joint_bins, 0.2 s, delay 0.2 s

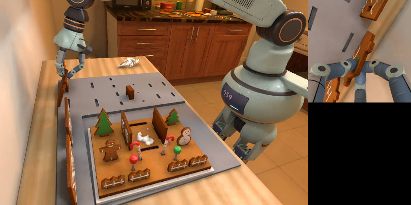R joints 14 60 45 12 54 -18, 740 -143 141, 31 8 -95, 95 -3 31, 4, tips 0 -14 146, 6 5 143, -6 5 143. Torso joints 311. Base. Camera 706 514 447, -36 -75 -55, -92 37 10

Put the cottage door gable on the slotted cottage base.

124 101 173 122 118 177 0 128 128 128 128 128 128 127 129 129 128 128 128 128
